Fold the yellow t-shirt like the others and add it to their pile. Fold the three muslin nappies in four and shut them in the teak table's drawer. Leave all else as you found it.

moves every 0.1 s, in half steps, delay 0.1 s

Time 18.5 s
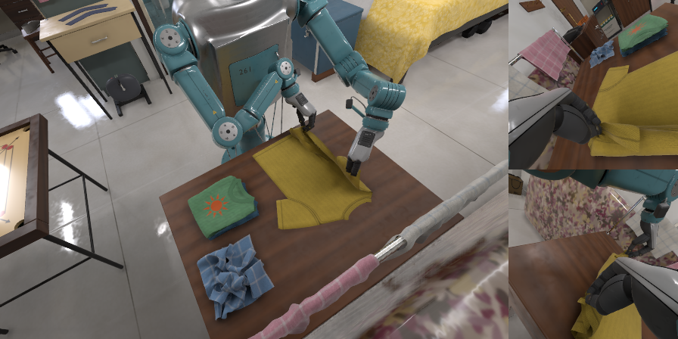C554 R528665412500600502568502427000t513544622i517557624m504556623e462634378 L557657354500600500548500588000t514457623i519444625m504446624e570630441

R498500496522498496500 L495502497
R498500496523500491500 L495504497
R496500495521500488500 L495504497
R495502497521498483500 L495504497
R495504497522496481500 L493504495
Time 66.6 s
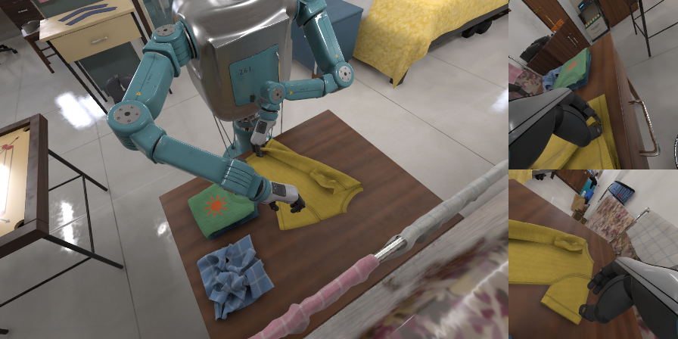C554 R504659325500600500600500503032t515524624i521570626m504570626e417593350 L487674393504600507548492588001t515458622i520443624m504443624e560639444

L504486505500516500500
L504484505500516500500
L505482506497518501500
L509480508497518501500
L510478510499518502500
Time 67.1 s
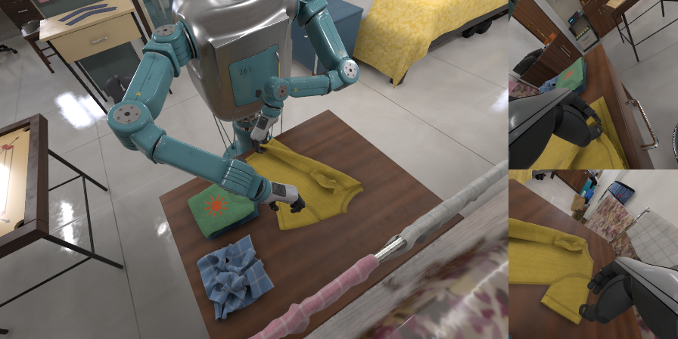C554 R504659325500600500600500503032t515524624i521570626m504570626e417593350 L488670395504600505560494580001t515458622i520443624m504443624e564637443

L512476511498520503500
L517472517498522503500
L523466523498524503500
L532464532497524505500e549470517
L540464537497524505500
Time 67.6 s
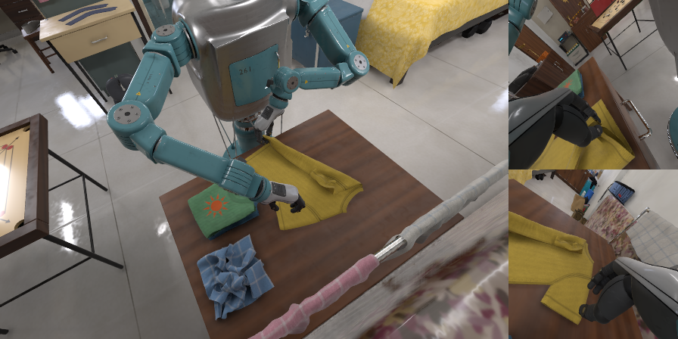C554 R504659325500600500600500503032t515524624i521570626m504570626e417593350 L492663399502600502575498566000t515458622i520443624m504443624e572632445

L542474541498518503500
L542484541499510502500
L542496541
L543504540
L543508537
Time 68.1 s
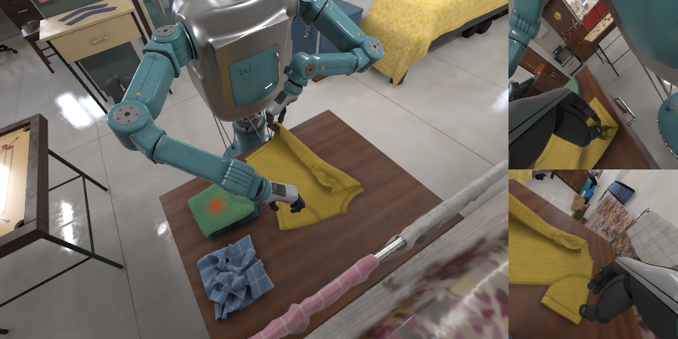C554 R504659325500600500600500503032t515524624i521570626m504570626e417593350 L504658409500600499582501558000t516458622i520443624m504443624e585626455

L541510536
L538514533
L536516529499500502500
L532518527498498503500
L531520526497496505500
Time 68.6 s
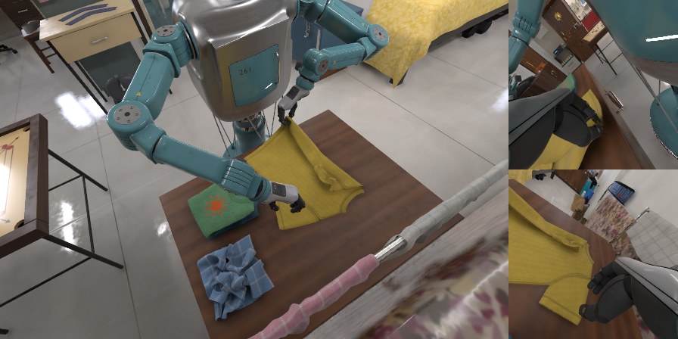C554 R504659325500600500600500503032t515524624i521570626m504570626e417593350 L514661418499600499581502558000t516458622i520443624m504443624e593624470

L529522522495496507500
L525524520495496507500
L520522516495496507500
L517520514495496507500
L512512508t501492498
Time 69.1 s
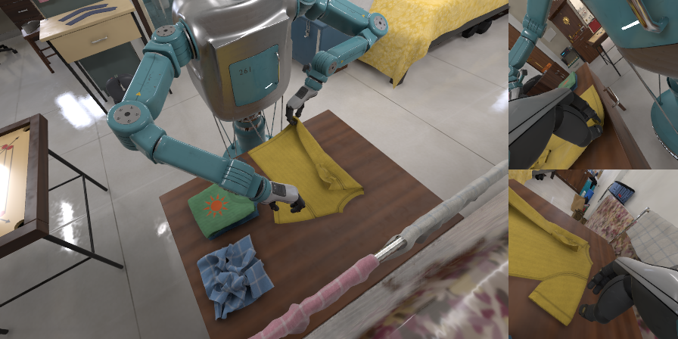C554 R504659325500600500600500503032t515524624i521570626m504570626e417593350 L521667423493600495579509561000t515458622i520443624m504443624e597621486

hold
hold
Lt501492497i500509497
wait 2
Li500509497m500503499
L503504502
L509508504499502502500t501491497
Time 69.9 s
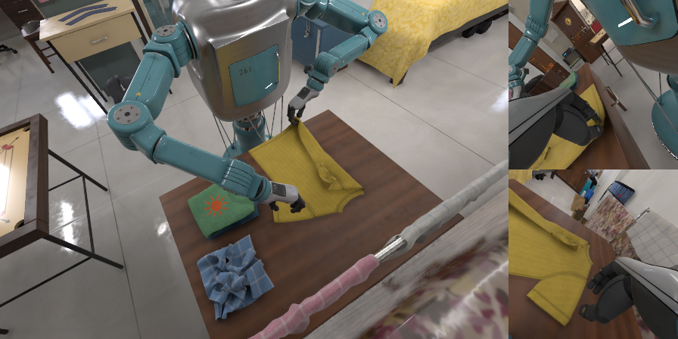C554 R504659325500600500600500503032t515524624i521570626m504570626e417593350 L522668424492600494578510561000t516458622i521443625m504443624e597620489

L513512506499504502500
L515514506500504500500
L514514505500504500500i499509497
L511510502500506500500m501503499
L504506501501506498500
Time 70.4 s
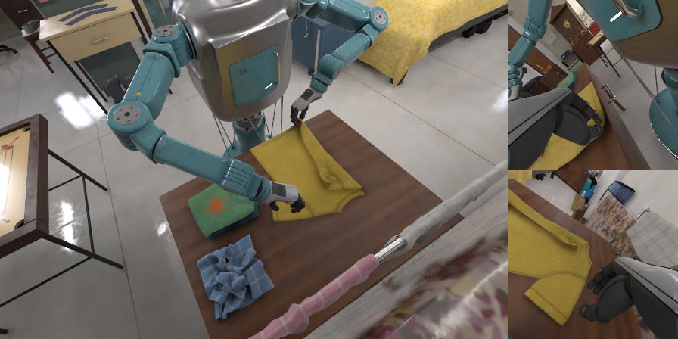C554 R504659325500600500600500503032t515524624i521570626m504570626e417593350 L525671425491599494580511559000t516458623i521443625m504443624e598618492

L497502498502506497500
L490502493505506493500t501490496i500510497
L485500490506506492500
L482500488507504490500m500503499
L482500488507502490500
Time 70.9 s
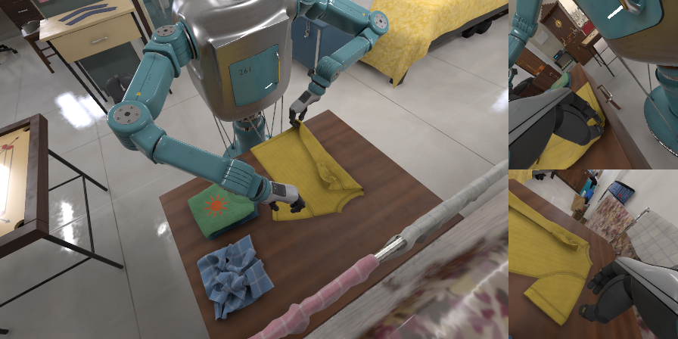C554 R504659325500600500600500503032t515524624i521570626m504570626e417593350 L523672423496600497584505554000t516459623i522444625m504444624e597620487

L482502488505502493500
L484504489503502495500m500503499
L484506489502500494500
L484508489502500494500t501489496
L485510490502500497500
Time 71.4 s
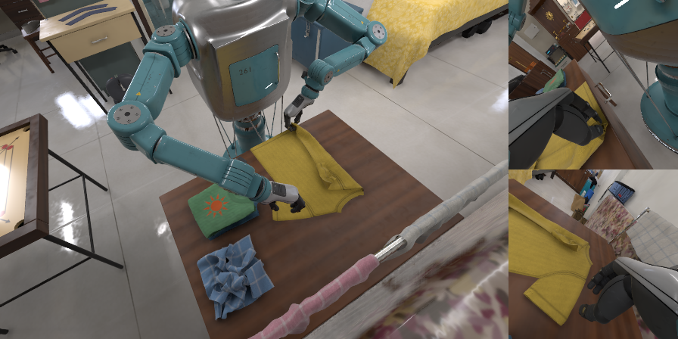C554 R504659325500600500600500503032t515524624i521570626m504570626e417593350 L519673421503600501584497554000t516459623i522444625m504444624e594624478

L488510492
L492508494501500498500m500503499
hold
hold
hold
